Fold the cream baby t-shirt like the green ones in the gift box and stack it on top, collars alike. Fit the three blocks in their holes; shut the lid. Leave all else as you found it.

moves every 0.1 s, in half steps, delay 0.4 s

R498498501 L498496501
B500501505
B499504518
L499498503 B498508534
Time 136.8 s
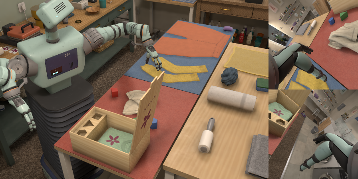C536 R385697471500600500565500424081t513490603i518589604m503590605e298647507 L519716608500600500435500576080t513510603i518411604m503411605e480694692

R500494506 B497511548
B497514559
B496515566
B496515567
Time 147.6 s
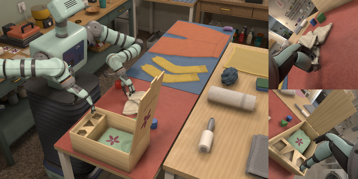C536 R439697493500600500589500453081t513490603i518589604m503590605e345647495 L483749587505600495423507564023t513479604i518444605m504443605e498716670

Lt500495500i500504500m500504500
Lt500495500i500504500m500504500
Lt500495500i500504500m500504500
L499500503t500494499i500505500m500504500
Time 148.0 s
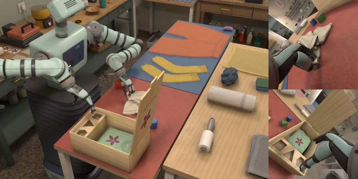C536 R439697493500600500589500453081t513490603i518589604m503590605e345647495 L483749587505600495423507564015t513476605i518448605m504447605e498716670

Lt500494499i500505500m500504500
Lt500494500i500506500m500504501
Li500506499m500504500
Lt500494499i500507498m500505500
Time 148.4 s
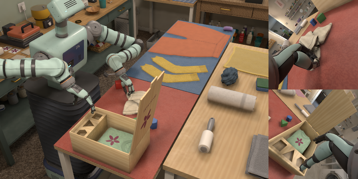C536 R439697493500600500589500453081t513490603i518589604m503590605e345647495 L483749587505600495423507564007t513471605i518452605m504452605e498716670

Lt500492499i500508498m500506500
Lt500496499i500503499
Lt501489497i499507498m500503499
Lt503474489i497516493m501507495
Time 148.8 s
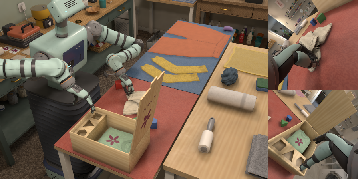C536 R439697493500600500589500453081t513490603i518589604m503590605e345647495 L483749587505600495423507564001t513469606i518455606m504455605e498716670

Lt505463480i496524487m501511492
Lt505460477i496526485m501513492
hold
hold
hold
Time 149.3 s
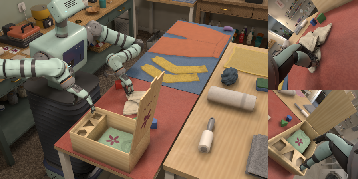C536 R439697493500600500589500453081t513490603i518589604m503590605e345647495 L483749587505600495423507564000t513469606i519456606m504457605e498716670

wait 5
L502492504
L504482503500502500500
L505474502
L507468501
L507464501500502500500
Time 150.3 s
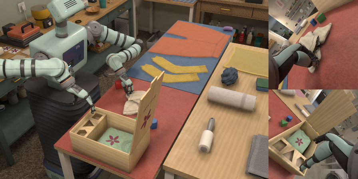C536 R439697493500600500589500453081t513490603i518589604m503590605e345647495 L483749587505600495423507564000t513468606i518456606m503459605e498715670

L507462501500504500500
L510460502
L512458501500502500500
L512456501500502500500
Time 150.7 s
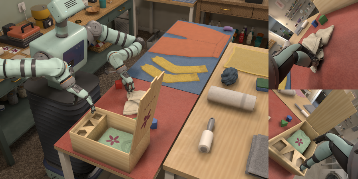C536 R439697493500600500589500453081t513490603i518589604m503590605e345646495 L485743587505600495424507565000t512468606i518456606m503459604e500711670

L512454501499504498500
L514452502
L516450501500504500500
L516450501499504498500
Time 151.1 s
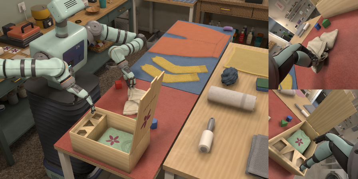C536 R439697493500600500589500453081t513490603i518589604m503590605e345646495 L487735586505600495425507566000t513468606i518456606m503459604e502704670

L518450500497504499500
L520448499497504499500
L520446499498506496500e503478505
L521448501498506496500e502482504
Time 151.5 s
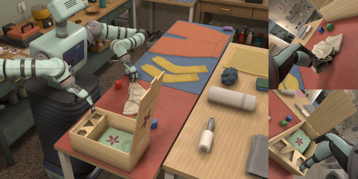C536 R439697493500600500589500453081t513490603i518589604m503590605e345646495 L491725586505600495427507568000t513468606i518456606m503459604e504697671

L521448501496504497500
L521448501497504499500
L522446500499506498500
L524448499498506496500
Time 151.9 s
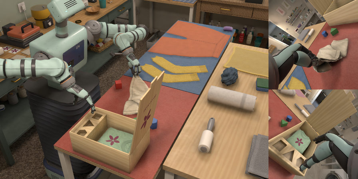C536 R439697493500600500589500453081t513490603i518589604m503590605e345646495 L495714586507600493430510571000t513468606i518456606m503459604e505691672

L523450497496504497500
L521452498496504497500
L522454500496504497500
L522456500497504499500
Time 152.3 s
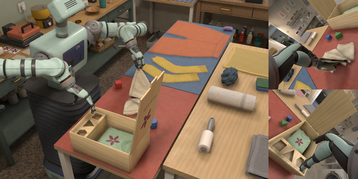C536 R439697493500600500589500453081t513490603i518589604m503590605e345646495 L501703585508599492433511573000t513468606i518456606m503459604e505685673

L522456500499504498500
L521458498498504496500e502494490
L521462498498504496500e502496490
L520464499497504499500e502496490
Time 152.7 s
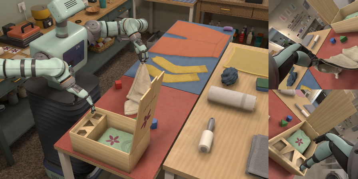C536 R439697493500600500589500453081t513490603i518589604m503590605e345646495 L506693584509599489436514575000t513468605i518456606m503459604e505681673

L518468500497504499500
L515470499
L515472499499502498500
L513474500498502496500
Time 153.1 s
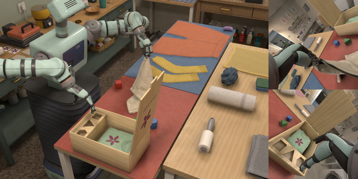C536 R439697493500600500589500453081t513490603i518589604m503590605e345646495 L511684583510599488438515577000t513468605i518456606m503459604e505679671

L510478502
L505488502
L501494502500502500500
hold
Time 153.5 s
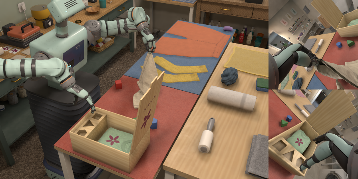C536 R439697493500600500589500453081t513490603i518589604m503590605e345646495 L515678582510599487440517578000t513468605i518456606m503459604e506677670

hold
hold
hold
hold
